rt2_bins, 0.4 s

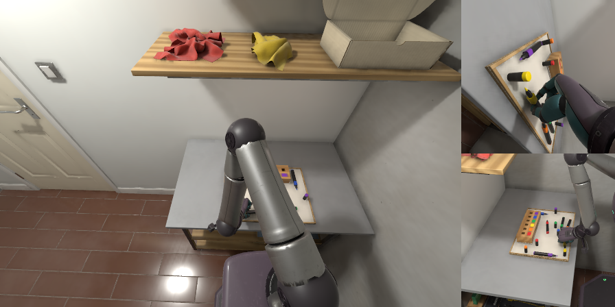R 380 90 32, 8 -55 -83, 99 14 0, 4, tips 15 33 123, 16 60 125, 7 44 66, -10 40 59, -21 41 54. Base. Camera 20 158 868, 65 2 -76, 3 -100 0

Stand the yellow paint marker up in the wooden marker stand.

0 153 119 154 135 130 42 255 128 127 128 127 129 128 128 128 127 127 129 128 128 127 128 128 128 128
